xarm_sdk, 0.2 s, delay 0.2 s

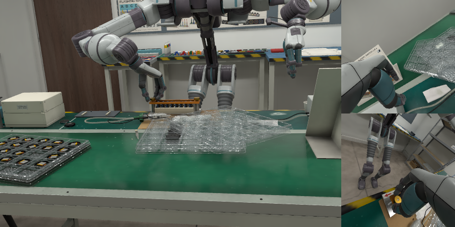R 534 -118 84, 1 2 -100, -75 67 0, 22, tips 22 37 153, 34 79 155, 9 79 155. L 580 480 208, 1 0 -100, -98 -17 -1, 30, tips 22 -23 153, 22 -92 155, 9 -54 92. Base. Camera 1962 519 441, -90 -35 -27, -34 94 -6
right.set_servo_cartesian([534.1, -117.5, 84.2, 179.7, 1.1, -131.7])
right.set_gripper_position(158)
right.move_thumb(21.6, 36.6, 153.4)
right.move_index(33.9, 79.3, 154.8)
right.move_middle(9.3, 79.1, 154.8)
left.set_servo_cartesian([580.0, 480.0, 207.7, -179.5, 0.1, -79.9])
left.set_gripper_position(213)
left.move_thumb(21.7, -23.3, 153.2)
left.move_index(21.7, -92.5, 154.8)
left.move_middle(8.5, -54.5, 92.4)
base.move(0.0, 0.0, 0.0)

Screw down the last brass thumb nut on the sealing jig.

right.set_servo_cartesian([533.8, -117.2, 85.3, 180.0, 0.0, -124.0])
right.set_gripper_position(25)
right.move_thumb(21.7, 43.5, 151.6)
right.move_index(33.0, 76.1, 153.8)
right.move_middle(9.3, 75.9, 153.9)
left.set_servo_cartesian([579.9, 480.2, 208.0, -179.4, 0.0, -80.0])
left.set_gripper_position(215)
left.move_thumb(21.6, -23.4, 153.2)
left.move_index(21.6, -92.4, 154.9)
left.move_middle(8.4, -54.0, 91.9)
